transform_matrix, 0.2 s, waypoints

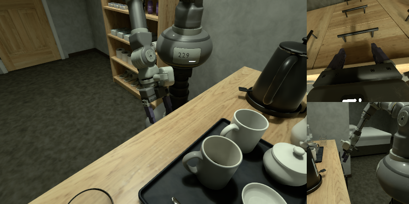R 540 -128 184, 32 32 -89, -71 71 0, 78. Camera 1004 -141 602, -79 -3 -61, -5 100 1
matrix: -0.629 -0.707 0.323 0.540 -0.632 0.708 0.317 -0.128 -0.453 -0.005 -0.892 0.184; gripper: 0.078

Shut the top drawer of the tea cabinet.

matrix: -0.630 -0.708 0.319 0.505 -0.630 0.706 0.322 -0.162 -0.453 0.003 -0.891 0.202; gripper: 0.094
